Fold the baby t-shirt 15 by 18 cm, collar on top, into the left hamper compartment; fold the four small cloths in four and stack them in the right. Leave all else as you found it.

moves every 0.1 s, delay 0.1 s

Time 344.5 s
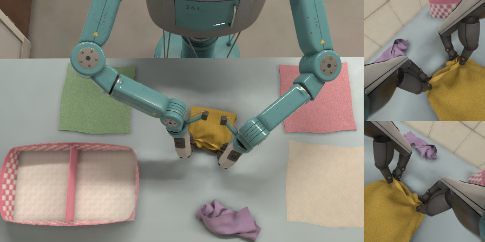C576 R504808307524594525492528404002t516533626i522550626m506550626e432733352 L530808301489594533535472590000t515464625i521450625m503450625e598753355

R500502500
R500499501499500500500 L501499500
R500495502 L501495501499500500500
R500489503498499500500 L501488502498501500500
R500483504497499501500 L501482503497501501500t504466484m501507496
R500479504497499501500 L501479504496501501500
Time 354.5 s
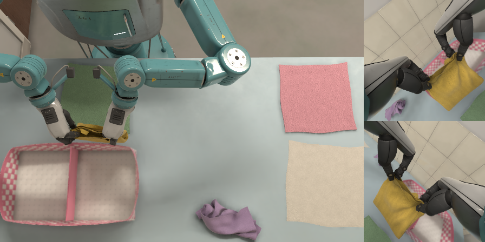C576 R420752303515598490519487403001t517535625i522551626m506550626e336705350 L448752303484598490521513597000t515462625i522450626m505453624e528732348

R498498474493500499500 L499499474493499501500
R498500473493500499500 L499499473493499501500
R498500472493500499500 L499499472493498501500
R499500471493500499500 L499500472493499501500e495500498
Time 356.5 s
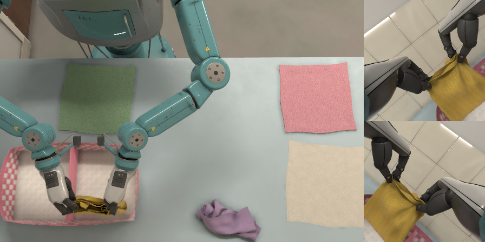C576 R419766255519586452515449415000t517535625i522552626m506550626e348725342 L447766255481586452515551585000t515462625i522450625m505453624e516744345

R500513496 L500513496498500500500
R500508497499500500500 L500508498
R500503498 L500504499
R500502500
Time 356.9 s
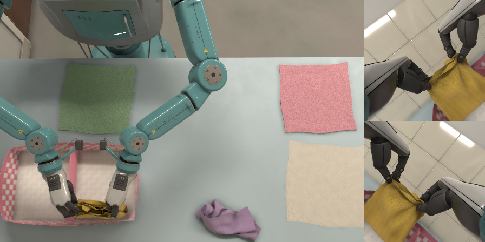C576 R419770253520585450516447416000t517535625i522552626m506550626e349730342 L447771253481584450515553583000t515462625i522450625m505453624e515748346

L500500500
R500500500
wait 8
R499500497499500500500 L500500497
R499501494498500500500 L500500494499499501500
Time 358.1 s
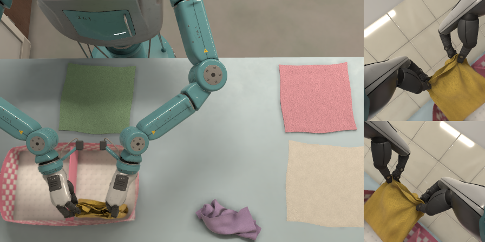C576 R419771253520585450515447416000t517535625i522552626m506550626e349730342 L447771253481584450515553584000t515462625i522451625m506452624e515748346

R500501491498500499500 L499501492498499501500
R499501489498499499500e506501499 L499502490498499500500
R499501490498499499500e505500499 L499502491498499500500
R499502492498500500500 L499503493
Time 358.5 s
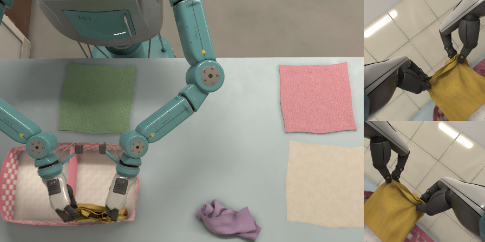C576 R419771249521583448516445418000t517535625i522552626m506550626e351731342 L447771249481583448513555582000t515462625i522451625m506452624e512748345

R500505496499500500500 L500506496
R500507498 L500506499499500500500
R500509500 L500508501
R500509501 L500509501
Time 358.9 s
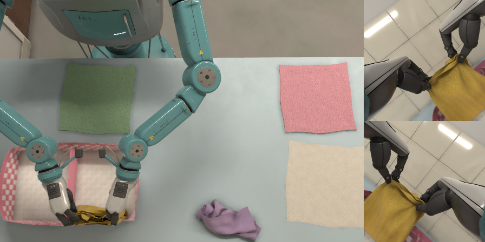C576 R419773247521582447516444419000t517535625i522552626m506550626e353734342 L446773248481582447513556582000t515462625i522451625m506452624e510750346

R500507503 L500507503
R500505507 L500505507
R500504512 L501504512
R500503516 L500504515e510504505
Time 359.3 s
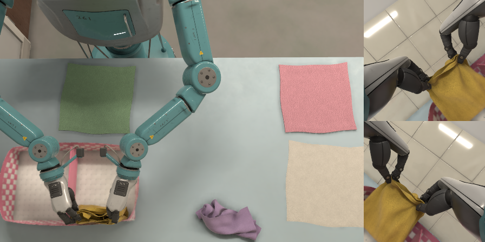C576 R419776248521582447516444419000t517535625i522552626m506550626e352735342 L446776249481582446513556582000t515462625i522451625m506452624e511752346

R500503517 L500504517
R499504517 L500504517
R500506518 L500505518
R500507517e491502504 L500506517501500500500
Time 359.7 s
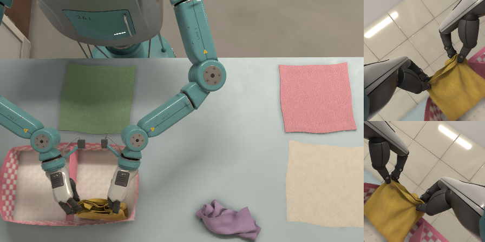C576 R419778256521582447516444419000t517535625i522552626m506550626e347737344 L447778256481582446513556582000t515462625i522451625m506452624e515754349

R500508517501500500500 L500508517
R500507517 L500508516501500500500
R500506514501500500500 L499506514501500500500
R500504509 L500504509
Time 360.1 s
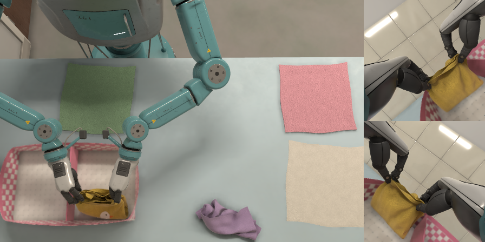C576 R419781264521583448516444418000t517535625i522552626m506550626e343739346 L447781264481583447513555582000t515462625i522451625m506452624e519758353

R500502504 L500502504
R500501501501500500500 L500501501
hold
hold
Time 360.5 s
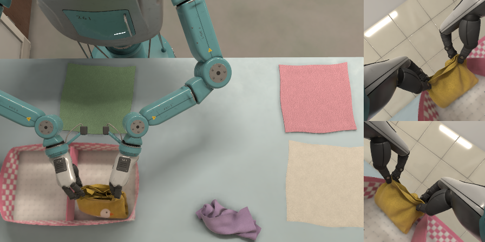C576 R419782266521583448516445418000t517535625i522552626m506550626e342740346 L447782266481583448513555583000t515462625i522451625m506452624e520759353

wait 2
R500500501 L500500501
R500502504501500501500 L500501504501500499500
R500504507 L500503507502500499500
R500506512503501501500 L500505511504501499500
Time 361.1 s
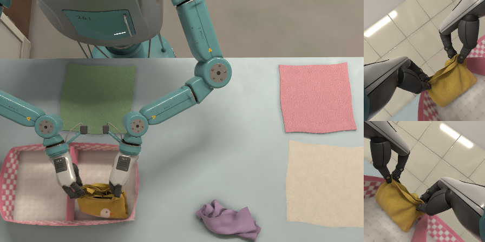C576 R419782267520584449516446417000t517535625i522552626m506550626e342739346 L446782267481584448513554583000t515462625i522451625m506452624e520759353

R500508516504501501500 L500508515505501499500e506498502
R500509517505501501500 L500509516505501499500e506499502
R500510516505500501500 L499510515505501499500e505500502
R500511514506500501500 L500511513505501499500
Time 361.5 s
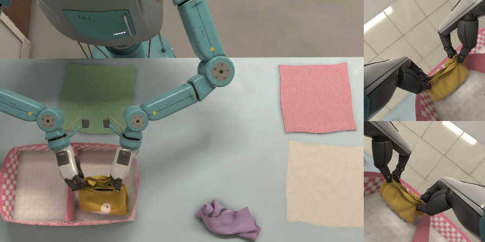C576 R419786274519587455516452414000t517535625i522552626m506550626e341740347 L446786274482588455515547587000t515462625i522451625m506452624e522759354

R500511512506500502500 L499510512505501499500
R500511511505499502500e499497500 L500511511506501499500
R500511510505499501500e499497500 L500512510506501499500
R500511509506499501500 L500512509506500499500
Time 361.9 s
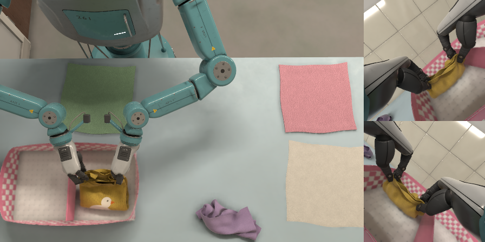C576 R419791279517591462517459410000t517535625i522552626m506550626e340739347 L446791279483591463517540590000t515462625i522451625m506452624e523759355

R500511507506499501500 L500512507506500499500
R500510505506499501500 L500511505506501499500
R500511504506499500500 L500510504506501499500
R500510504506499500500 L500509504506501500500
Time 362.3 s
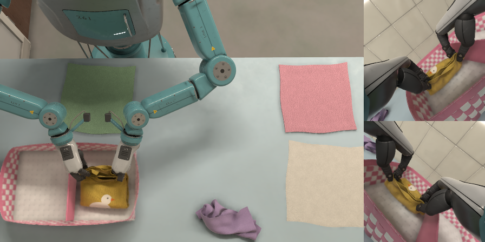C576 R419796282517594469519467408000t517535625i522552626m506549626e340739347 L446796282484594470518533593000t515462625i522451625m506452624e523759355

R500510503506499500500 L500510503506502500500
R500509502505499501500 L500510502505501500500
R500509501505499501500 L500509501505501500500
R500509500504499500500 L500509501504501499500
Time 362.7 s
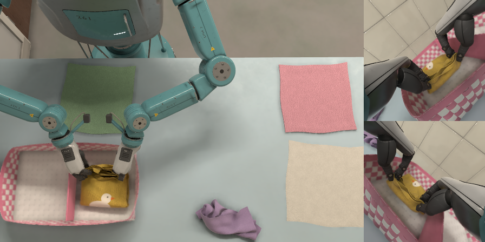C576 R419800283516596477520474406000t517535625i522552626m506549626e341740347 L446800284483596478519525595000t515461625i522451625m506452624e523759355

R500509500503500500500 L500508500503500499500
R500508500503500501500 L500508500
R500505500 L500506500502500500500
R500503500501500500500
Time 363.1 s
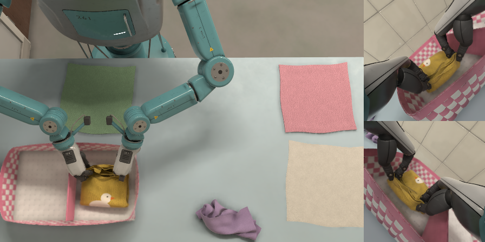C576 R419803283516597482521479405000t517535625i522552626m506549626e343740346 L446803284484597482520521596000t515461625i522451625m506452624e522759355

L500501499
hold
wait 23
R500502499499500500500 L500502500499500500500
R500503499 L500504499
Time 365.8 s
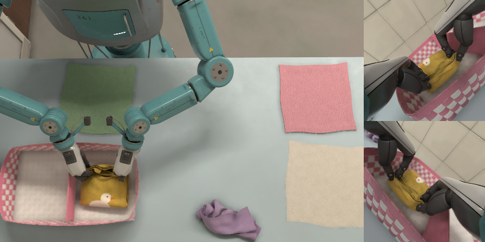C576 R419804283516597482521479404000t517535625i522551626m506549626e343741347 L446804284484597482520521596000t515461625i522451625m506452624e522760355

R500504499498500499500e501501500 L500505498498500500500
R500504498497500499500e501502500 L500504497497500501500
R500503496497500500500e501504501 L500503496497500501500
R500503494498500500500e501505501 L501502494497499501500
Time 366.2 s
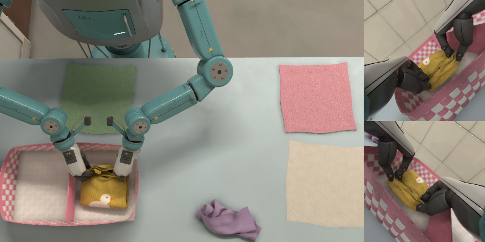C576 R419805283517596479521475405000t517535625i522552626m506549626e343742347 L446805283483596479520524595000t515461625i522451625m506452624e521761356

R499502491497500499500e501505500 L500502492496500500500
R499502490496500499500e502505500 L500502490496500500500
R500502489497500499500 L501501489497500501500
R500501489497501499500 L501501489497500501500
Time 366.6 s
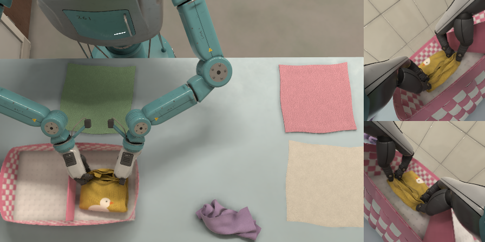C576 R418805279518595474521471407000t517535625i522552626m506549626e344743347 L446805279483595474520529594000t515461625i522451625m506452624e520762355

R500501489497500499500 L501502489497500500500
R500502490497500500500 L500501490497500500500e497499498
R500502492498500500500 L500501493e498498498
R500501495 L500501495499500501500e499499499
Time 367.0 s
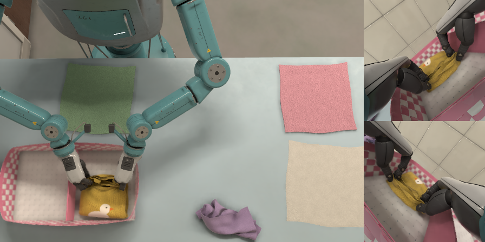C576 R419805275518594470520467408000t517535625i522552626m506549626e345744347 L446805275482594470520533592000t515461625i522451625m506452624e519762355

R500501497499500499500 L500501497
hold
hold
hold
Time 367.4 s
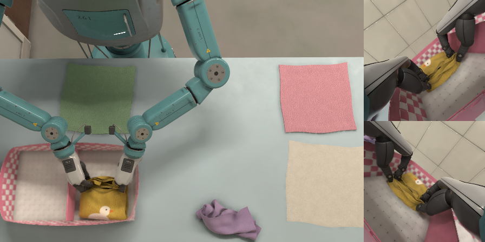C576 R419805274519593469520466408000t517535625i522552626m506549626e345745347 L446805274481593470519534592000t515461625i522451625m506452624e519761355

R500500501502500501500 L500499500501500499500
R500499501503500501500 L500498501502500499500
R500498501504500501500 L500497501503500499500
R500497502504501501500 L500496501503500500500
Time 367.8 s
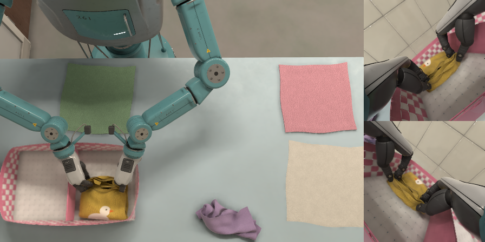C576 R419805274519594471520468408000t517535625i522552626m506549626e345744346 L446805274482594471520532593000t515461625i522451625m506452624e519761354

L500497501502500500500
L500499500
R500500500
hold
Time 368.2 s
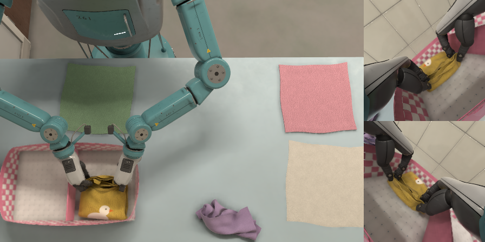C576 R419804275518595474520471406000t517535625i522552626m506549626e345742346 L446804275482595474520530593000t515461625i522451625m506452624e519760353

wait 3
Rt502531486i497480491m499490494 L500500501t504471487i497518492m499505497
R500500501501499500500t500515494i499495497m499502498 L500500501501500500500t502488494i499503497m499495499
R500500503502499500500t499496498i499511499m499515500 L500500502502500500500t501507499i499487501m499485501
R500499504503500501500t498489499i499517499m500518500 L500500503503500499500t501515500i500482501m500481502
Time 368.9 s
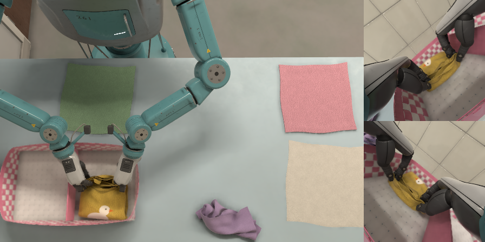C576 R419804275518595475520472406002t517536625i522553626m503551625e345742346 L446804275482595475520529594000t514461624i522449626m504449623e519759353

R500499504503500501500t498486500i499519500m501518500 L501499505503500499500t501518501i499481500m500483502
R500499505503500501500t499490501i500511500m501510500 L500499505504500499500t500511501i500489499m500491501
R499499505504500501500t500497500i500502500m501504500 L500499505504500499500t500503500i500496499m500497500
R499499505504500501500 L499499506504500499500
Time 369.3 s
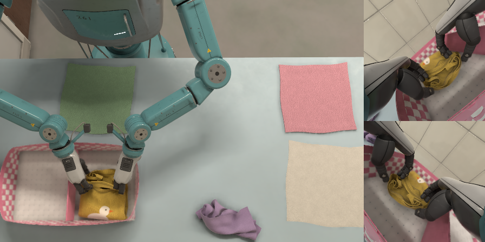C576 R418803278516597480521477405033t515523624i521571625m505570625e345740345 L447803278484597480520523595031t515477624i521430625m504431626e519758353

R500499506504500501500t500501500m500499500 L500500507504500499500i500501500
R500499507504499501500 L500500507505500499500
R500499508505499501500 L500499507505500499500
R500499508505500501500e501491498 L500499508505500499500
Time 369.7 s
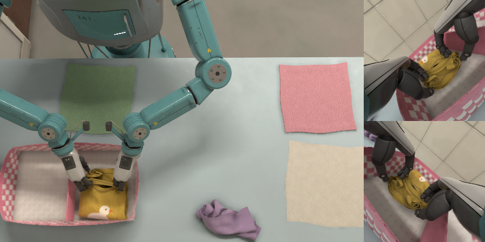C576 R418803280515598486522482404031t515524624i521570625m505570625e345738345 L447803280485598486520517596030t515476624i521431625m504431625e520757352

R500499507505500501500 L500499507505500499500
R501498505505500501500 L499498504505500500500
R500496501505500501500 L499495501504500500500
R500491499504500500500 L500491499504500499500
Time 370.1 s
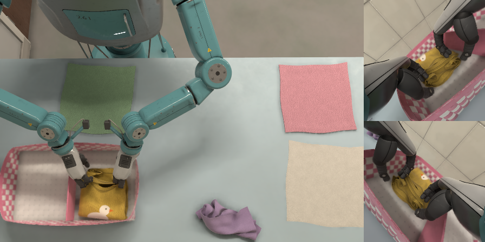C576 R418802283514599494522491403030t515524624i521569625m505570625e345734344 L446802283486599493520510597030t515476624i521431625m504431625e519755351

R500485498504500500500 L500485498505500500500
R500481497505500500500 L500481497505500500500
R501480496505500500500 L500480497504500500500
R501480497504500500500 L500480497504500500500e498485493
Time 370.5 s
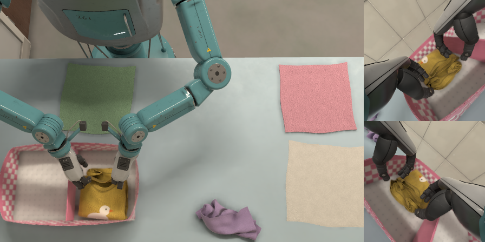C576 R418796282514599499522496402030t515524624i521569625m505570625e345730343 L447796282486599499520504598030t515476624i521431625m504431625e519752349

R500484498 L500484498503500500500
R500489499501500500500 L500489499
R500494499501500500500 L500495499501500500500
hold
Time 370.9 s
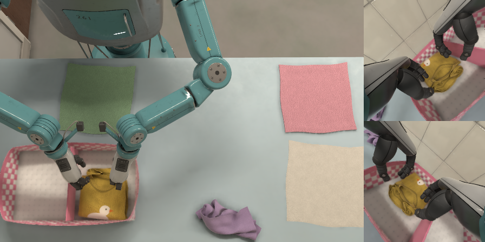C576 R418790282514599502522499402030t515524624i521569625m505570625e346726343 L447790282486599503520500598030t515476624i521431625m504431625e518747347

hold
hold
R501503499501500500500t500504500i500495500m500495500 L499502497501500500500
R502505497503500500500 L498504494502500500500t500492499i500504499m500503499
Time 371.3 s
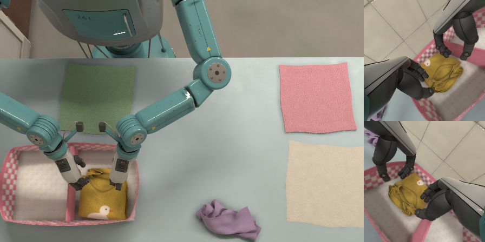C576 R419790281514599503522500402029t515525624i521568625m505569625e346726343 L446790281486599503520499598030t515476624i521431625m504431625e517747347

R503508494504499500500t500504500 L496507490503501501500t500499500i500501500m500502500
R503510492504499499500t501506499i500496499 L496510488504501501500t500495499i500503499m500502499
R504511493504500499500t500501500i500499500e511503497 L496511489504501501500t501486496i499509498m500506498
R503511495503500499500t500504499i500496499m500498499 L497511492503501501500t500499500i500500501m500501500
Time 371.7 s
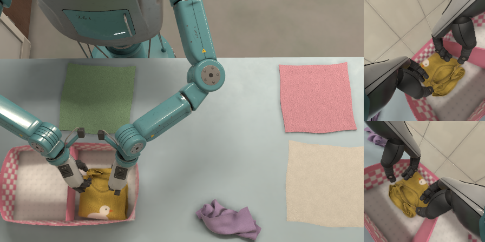C576 R420793279515599509522505403019t515530624i521563625m505565625e349728342 L445793277485599509521495598023t515471624i521434624m504433625e513747345

R502511497t501510497i500493498m500496499 L499511495t500493499i500503500m500502500
R501512498t500499500i500501500m499500500 L499511497t499508502i500496501m500498501
R500512499 L500512498
R500513499m500502501 L500513499i500497501m500498501
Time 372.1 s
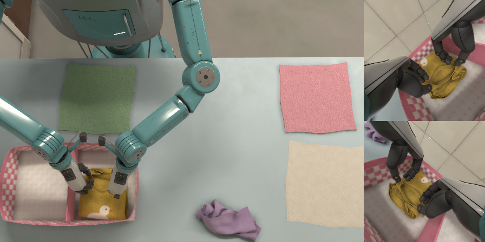C576 R420799278515598511523507403015t516532623i521562625m504563625e353730341 L444799275485598511522493597020t515470623i521435625m504435625e510749345

R500513499 L500512500t500503501
R501511499t500499501 L500510499
R500508499 L499507499
R500506500 L499505500
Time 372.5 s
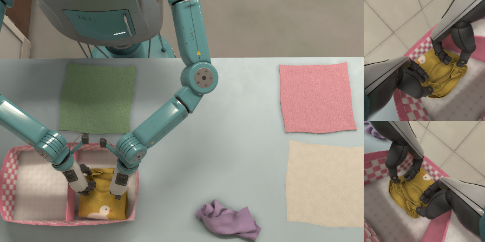C576 R421804278515598511523507403019t515529624i521564625m504564625e354733341 L444803275485598510522493597024t515473624i521434626m504434625e509751346

L500503500
hold
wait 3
Rt500504500i500499500m500497500 L500501501t500497500i500503500m500503500
R499501501t500506500i500496501m500495500 L500501502t500494500i500506500m500505500
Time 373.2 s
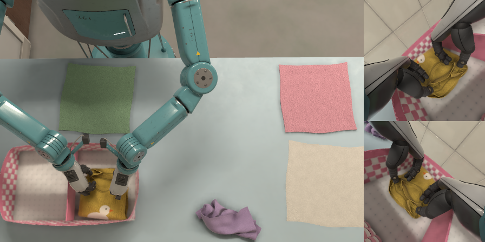C576 R421804278515598511523507403019t515530625i521564625m504564625e354734341 L444804275485598510522493597024t515472624i521434626m504434625e509751346

R499501503t500506500m500495500 L501502503m500505500
R500501504t500505500i500495500m500495500 L501502503t500495500i500506500m500505500
R500501503t500505500i500493500m500495500 L500502503t500495500i500506500m500505500
Rt500505500i500493500m500495500 L500501502i500506500m500505500
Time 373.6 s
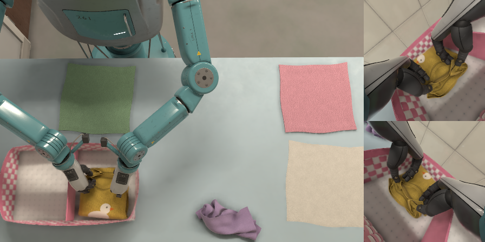C576 R420805279515598511523507403009t515536625i521560626m504559625e353734342 L444804276485598510522493597012t515467624i521440626m504439625e509752346

R500501501t500506500i500493500m500495500 Lt500495500i500506500m500506500
Rt500506500i500492499m500495500 Lt500495500i500507500m500506500
Rt500507500i500492498m500494500 Lt500495500i500507499m500506500
Rt500505499m500494499 Lt500494500i500507499m500506500
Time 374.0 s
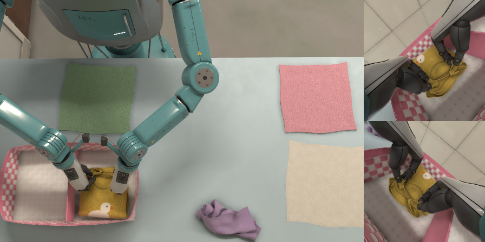C576 R420805279515598511523507403000t515539626i521553627m504553626e353734342 L444805277485598510522493597000t515462625i521447626m504446626e510752346

Rt501510496i499492497m500497498 Lt500492499m500506499
Rt502524491i498483493m500492496 Lt500494499i500504499m500502499
Rt504536485i497477489m501489494 Lt502484494i499511496m500505497
Rt504539483i497475488m501488494 Lt503472488i497519492m501509495
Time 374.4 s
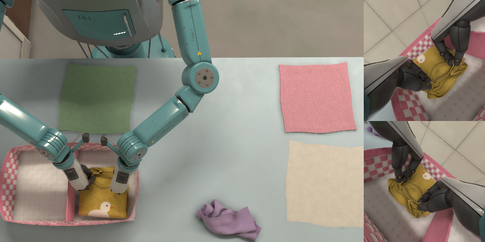C576 R420805279515598511523507403000t515539626i521552626m504549625e353734342 L444805277485598510522493597000t515461626i522448626m504449626e510752346

Lt504465482i496524488m501512493
Ri496474487
hold
Rt504538482
hold
R500499500
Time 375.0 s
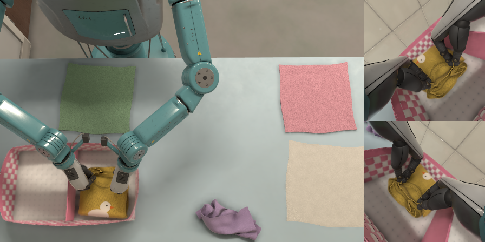C576 R420805279515598511523507403000t515540626i523551626m506550626e353734342 L444805277485598510522493597000t514460625i522450625m505450626e510752346

R499497501 L500497501
R499493501 L500493502
R500489502 L500489503
R500487502 L500487503
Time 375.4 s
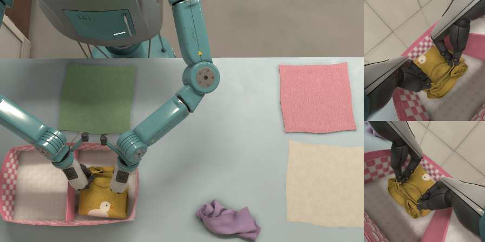C576 R420802280515598510523507403000t515540626i523551626m506550626e352732342 L444802277485598510522493597000t514460625i522450625m505450626e511751346

R500488502 L500488502
R499491501e498491499 L500491502501500500500
R500495501 Le502495498
hold
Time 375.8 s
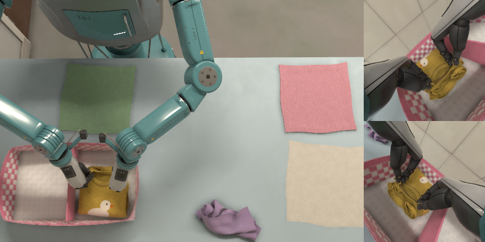C576 R420798280515598511523507403000t515540626i523551626m506550626e351729341 L444798278485598511522493597000t514460625i522450625m505450626e512749346

hold
hold
R500498501 L500497501
R499494501 L500494502
R499490502 L500490503
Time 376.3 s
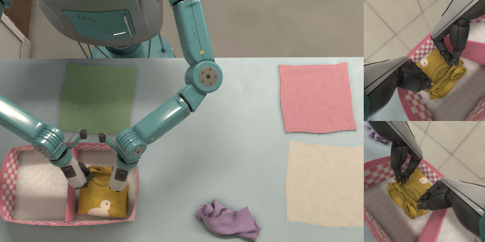C576 R420798280515598511523507403000t515540626i523551626m506550626e351729341 L444798278485598511522492597000t514460625i522450625m505450626e512749346

R500489504 L500488504
R500490504 L500489505499500500500
R499492504 L500492506
R499496505501500500500 L499496506
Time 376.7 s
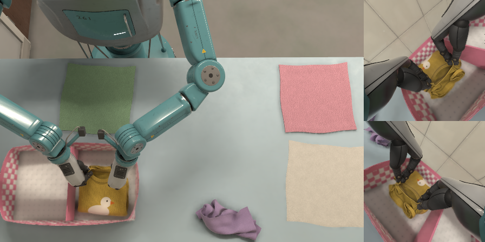C576 R420793282515598510523507403000t515540626i523551626m506550626e349727342 L444793280485598510522493597000t514460625i522450625m505450626e514747346

R500500506 L500499507501500500500
R501501508 L500502509
R500502509501500500500 L500502510
R499502509 L500503511501500500500
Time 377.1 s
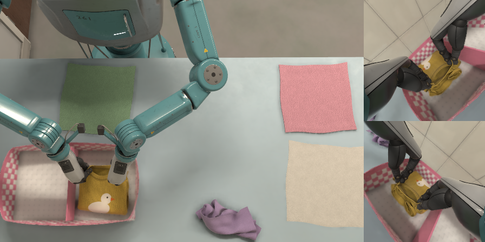C576 R420793285515598511523508403000t515540626i523551626m506550626e347726342 L444793284484598511522493597000t514460625i522450625m505450626e516748347

R499503509 L500503511
R500503508501500500500 L500504509
R500504507 L500504507
R500507505 L500507505
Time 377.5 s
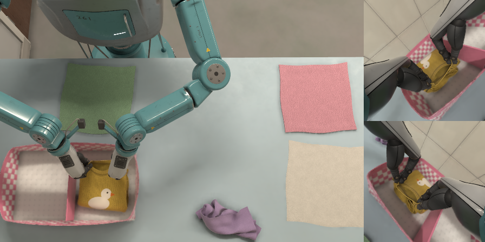C576 R420794288515598512523509403000t515540626i523551626m506550626e346727343 L444794288484598512522492597000t514460625i522450625m505450626e518749348

R500510504 L500510504
R500513504 L499514504
R500515503 L499516503
R500514502 L500513502
